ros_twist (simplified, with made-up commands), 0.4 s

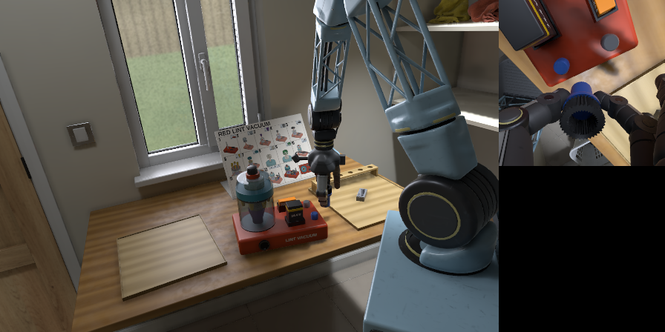R 385 -331 130, 0 -1 -100, 12 -99 1, 27, tips 0 -26 175, 30 101 174, 0 24 177, -30 94 176. Base. Camera 119 649 699, 44 -80 -40, -89 -44 -10

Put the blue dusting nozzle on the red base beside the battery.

twist: {linear: {x: 0.016, y: 0.023, z: -0.004}, angular: {x: 0.00, y: 0.01, z: -0.03}}
gripper: {position: 0.012}
thumb: {thumb_x: 0.000, thumb_y: 0.000, thumb_z: 0.000}
index: {index_x: 0.000, index_y: 0.000, index_z: 0.000}
middle: {middle_x: 0.000, middle_y: 0.000, middle_z: 0.000}
ring: {ring_x: 0.000, ring_y: 0.000, ring_z: 0.000}
cmd_vel: {linear: {x: 0.000, y: 0.000}, angular: {z: 0.000}}
